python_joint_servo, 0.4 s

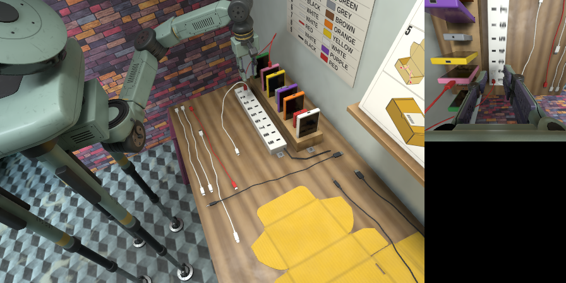R joints -64 108 75 92 72 104 56, 715 137 187, 0 1 -100, -100 -3 0, 33. Torso joints 596. Base. Camera 475 -664 798, 2 66 -75, 94 -27 -20
arm.servo_j([-1.124, 1.883, 1.302, 1.603, 1.248, 1.819, 0.983])
arm.gripper.move(0.033)
torso.move(0.596)
base.move(0.000, 0.000, 0.000)

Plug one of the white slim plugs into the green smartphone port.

arm.servo_j([-1.144, 1.914, 1.219, 1.878, 1.129, 1.777, 0.710])
arm.gripper.move(0.045)
